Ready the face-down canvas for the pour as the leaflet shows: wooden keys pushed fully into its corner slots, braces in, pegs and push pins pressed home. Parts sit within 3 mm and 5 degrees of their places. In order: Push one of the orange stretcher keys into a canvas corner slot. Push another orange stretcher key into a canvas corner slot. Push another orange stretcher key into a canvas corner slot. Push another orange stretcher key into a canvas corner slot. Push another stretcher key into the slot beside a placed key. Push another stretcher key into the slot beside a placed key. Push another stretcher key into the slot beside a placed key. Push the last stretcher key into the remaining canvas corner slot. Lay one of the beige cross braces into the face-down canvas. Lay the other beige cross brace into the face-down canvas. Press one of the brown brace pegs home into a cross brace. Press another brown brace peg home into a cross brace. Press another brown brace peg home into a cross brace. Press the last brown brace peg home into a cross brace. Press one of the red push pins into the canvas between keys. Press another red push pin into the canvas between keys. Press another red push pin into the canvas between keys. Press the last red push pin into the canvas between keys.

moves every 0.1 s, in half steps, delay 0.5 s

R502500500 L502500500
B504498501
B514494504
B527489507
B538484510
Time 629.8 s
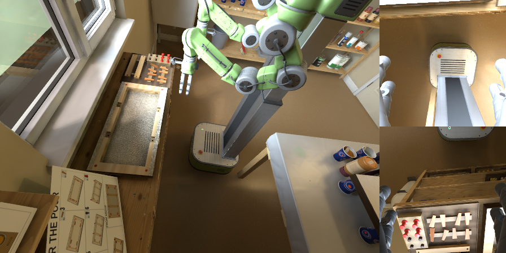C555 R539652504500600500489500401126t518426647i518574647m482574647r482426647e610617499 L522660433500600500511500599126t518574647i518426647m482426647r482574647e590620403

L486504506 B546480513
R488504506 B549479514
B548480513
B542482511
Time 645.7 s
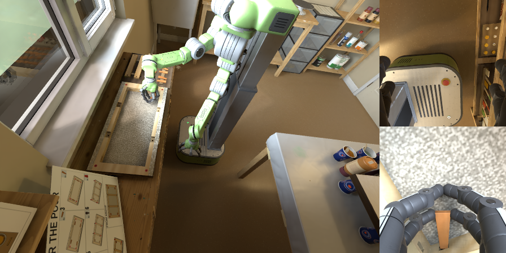C555 R471707440497599490409502541000t518495646i518508646m482517646r482483647e534643493 L544765381500600500401500515126t518574647i518426647m482426647r482574647e573665442

R504498510
R500500504
Rt500498499i500501499m500497499r500503498
Rt500490500i500508500m500501500r500500499
R502498502t500485500i500513500m500504500r500497500
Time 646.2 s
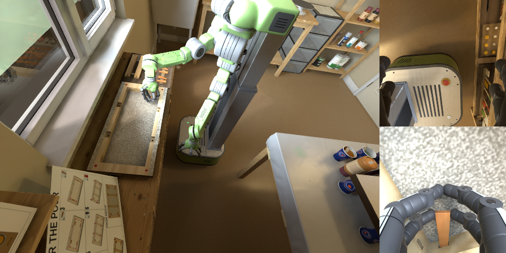C555 R472707441497599490409502541000t518495646i518508646m482517646r482483647e535643494 L543765381500600500401500515126t518574647i518426647m482426647r482574647e573665442

Rt500487501i500512501
hold
R502498500
R498498490i500501500
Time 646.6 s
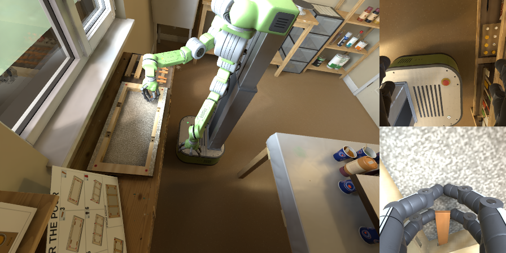C555 R471708442497599490409502541007t518489646i518511646m482518646r482482646e535643494 L543765381500600500401500515126t518574647i518426647m482426647r482574647e573665442

R493498482t500501500
R483500482i500499500
R478502491
R476502503
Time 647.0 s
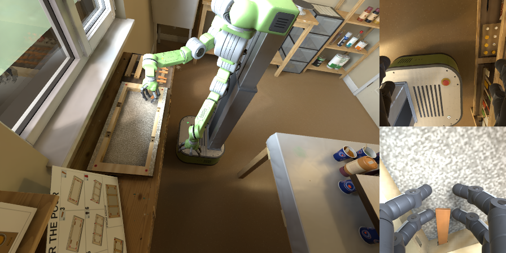C555 R471707442497599490409502541026t518479647i518521646m482520646r482480646e535643494 L544765381500600500401500515126t518574647i518426647m482426647r482574647e573665442

R480504513
R490500516
R502498516
R512496510
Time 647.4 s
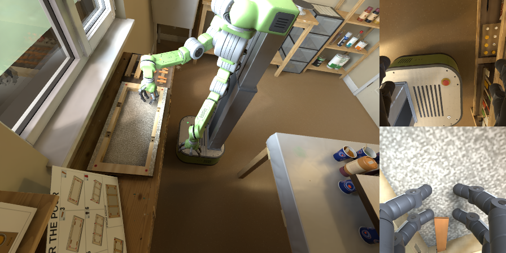C555 R468708438498600490409502541025t518480646i518520646m482520646r482480646e531642491 L543765381500600500401500515126t518574647i518426647m482426647r482574647e573665442

R516496504
R516496502
R516498506e512496506 Le500502500
R516496508
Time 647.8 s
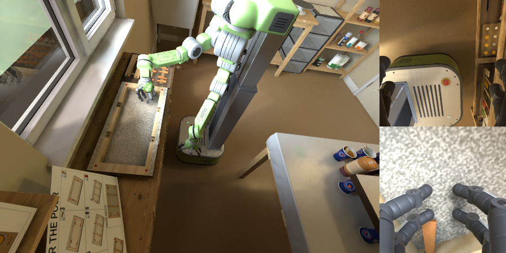C555 R465708441498599490409502541024t518480646i518520646m482520646r482480646e530642492 L543765381500600500401500515126t518574647i518426647m482426647r482574647e573665442

R516496512
R512496512
R510496512
R508498512
